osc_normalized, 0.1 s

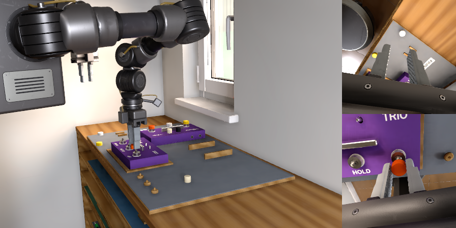R 375 -110 87, -1 0 -100, -13 -99 0, 24. L 450 375 263, 0 0 -100, 99 14 0, 30. Base. Camera -218 -1070 420, 60 77 -21, 78 -62 -4

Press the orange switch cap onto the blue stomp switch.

[0.010, -0.002, -0.011, 0.000, 0.000, 0.000, 0.98, 0.000, 0.000, 0.000, 0.000, 0.000, 0.000, 0.46, 0.000, 0.000, 0.000]
